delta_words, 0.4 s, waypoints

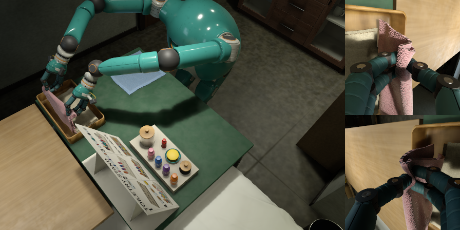R -533 924 793, -52 70 -48, 52 71 47, 0, tips 0 4 142, 12 20 146, -12 18 145. L -398 942 670, -53 70 -48, -52 -71 -47, 0, tips 0 11 146, 12 -5 147, -12 -5 148. Base. Camera 1057, 4 81 58, 100 -5 0

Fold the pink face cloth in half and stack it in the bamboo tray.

R right 3 down 3 away 3 tipaway 1 tipright 1t500514491i500486495m500489496 L right 2 down 4 away 3 tipaway 1t500475487i500517491m500520490 B500501500
